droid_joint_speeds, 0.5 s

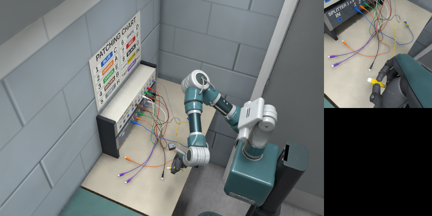R joints 121 4 -93 124 -79 98 22, 341 92 223, 31 36 -88, 26 -92 -29, 0, tips 19 36 107, 19 56 109, 6 45 63, -10 43 56, -22 42 51. Torso joints 634. Base. Camera 146 774 1345, 25 -65 -72, -92 -39 4

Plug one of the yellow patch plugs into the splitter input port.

[0.04, -0.16, 0.08, -0.14, -0.07, -0.01, -0.08, 1.00, 0.000, 0.000, 0.000, 0.000, 0.000, 0.000, 0.000, 0.000, 0.000, 0.000, 0.000, 0.000, 0.000, 0.000, 0.000, 0.000, 0.000, 0.000, 0.000]
